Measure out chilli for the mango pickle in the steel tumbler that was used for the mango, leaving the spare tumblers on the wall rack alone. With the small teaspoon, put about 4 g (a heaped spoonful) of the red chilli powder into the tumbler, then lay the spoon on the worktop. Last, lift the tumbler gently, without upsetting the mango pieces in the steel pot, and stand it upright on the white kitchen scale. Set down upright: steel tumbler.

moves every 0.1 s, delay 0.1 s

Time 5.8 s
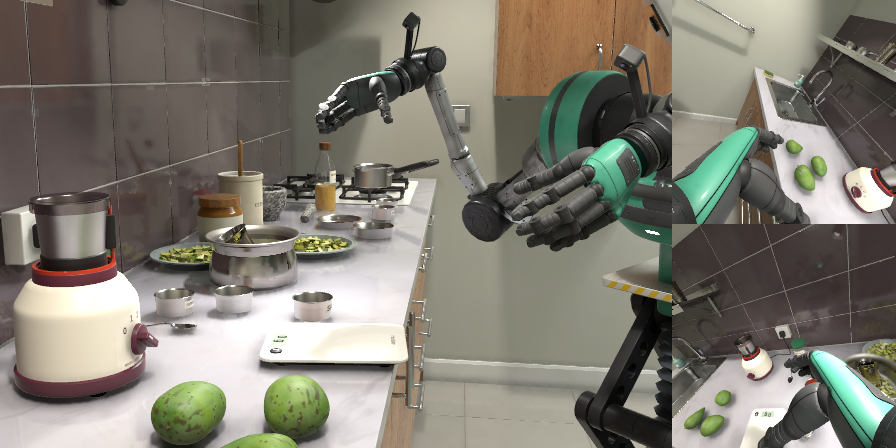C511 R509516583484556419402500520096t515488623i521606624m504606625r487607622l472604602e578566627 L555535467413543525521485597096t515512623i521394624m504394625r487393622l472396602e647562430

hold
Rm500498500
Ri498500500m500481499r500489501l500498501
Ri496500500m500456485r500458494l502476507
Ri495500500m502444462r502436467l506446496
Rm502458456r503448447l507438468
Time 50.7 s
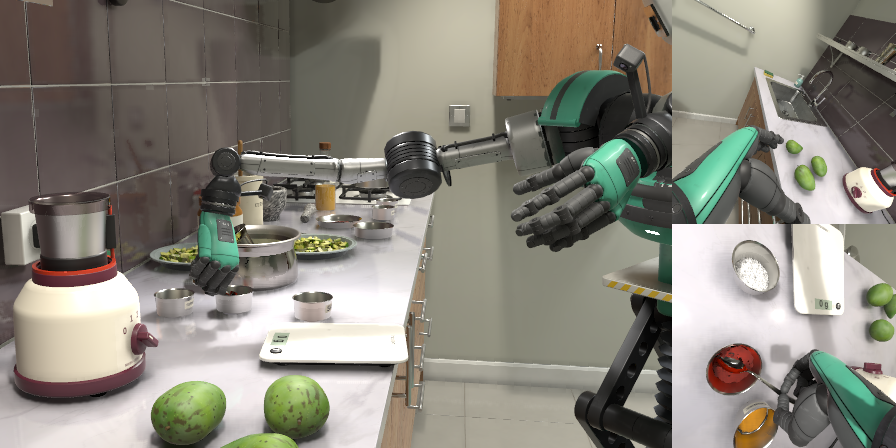C511 R441590569445581521550552430000t518536606i519552609m507543569r490541562l478540556e534538586 L555535467413543525521485597096t515512623i521394624m504394625r487393622l472396602e647562430

hold
hold
hold
hold
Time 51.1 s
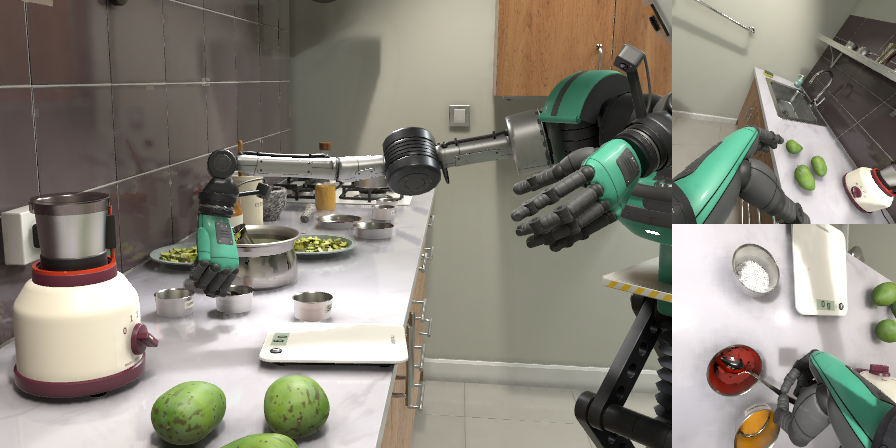C511 R441591569447582523551553432000t518536606i519552609m507543569r490541562l478540556e533536583 L555535467413543525521485597096t515512623i521394624m504394625r487393622l472396602e647562430

hold
hold
hold
hold
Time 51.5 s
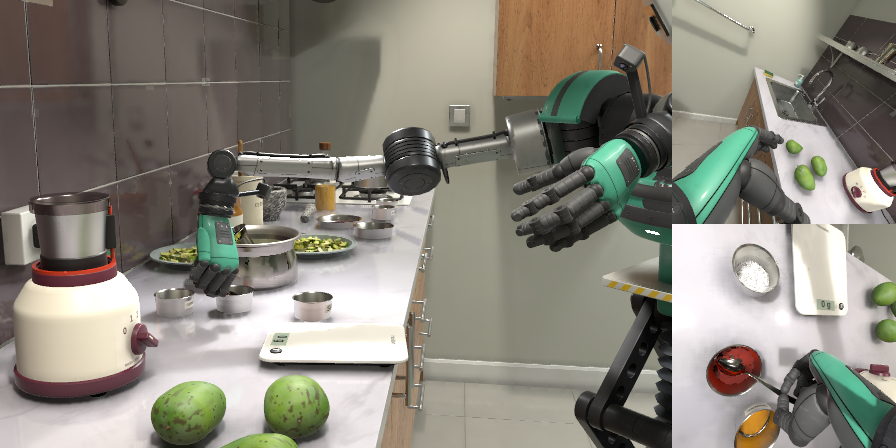C511 R441591569447582524551553432000t517536606i519552608m507543569r490541562l478540556e533536583 L555535467413543525521485597096t515512623i521394624m504394625r487393622l472396602e647562430

hold
hold
hold
hold
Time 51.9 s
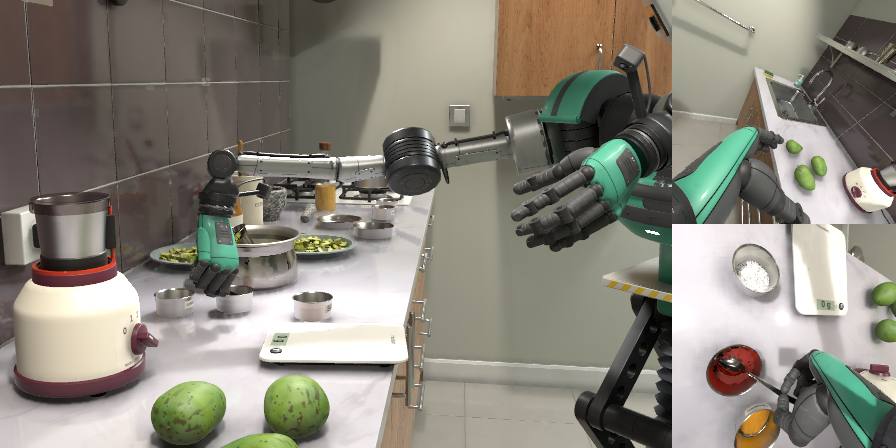C511 R441591569447582524551553432000t517536606i519552608m507543569r490541562l478540556e533536583 L555535467413543525521485597096t515512623i521394624m504394625r487393622l472396602e647562430

hold
hold
Rt500505498i501495497
hold
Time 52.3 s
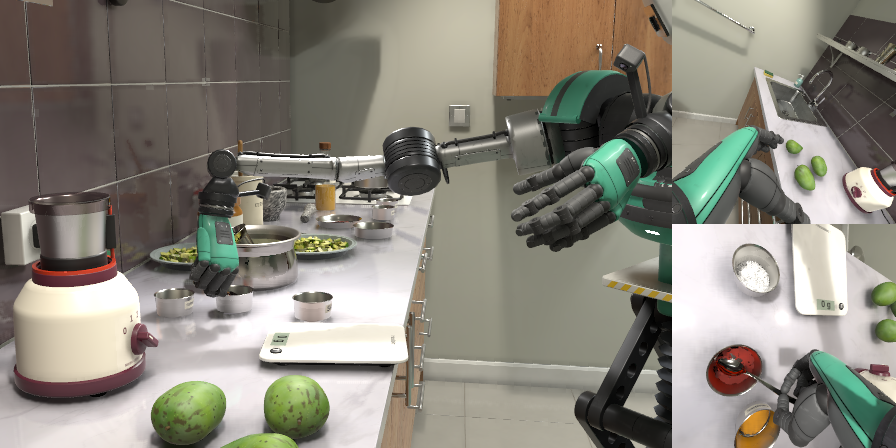C511 R441591569447582524551553432000t517536606i519552608m507543569r490541562l478540556e533536583 L555535467413543525521485597096t515512623i521394624m504394625r487393622l472396602e647562430

hold
hold
hold
hold
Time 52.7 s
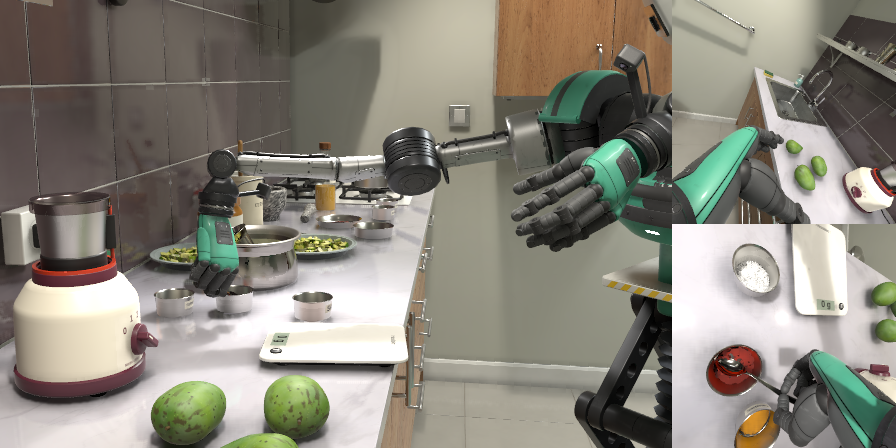C511 R441591569447582524551553432000t517536606i519552608m507543569r490541562l478540556e533536583 L555535467413543525521485597096t515512623i521394624m504394625r487393622l472396602e647562430

hold
hold
hold
hold
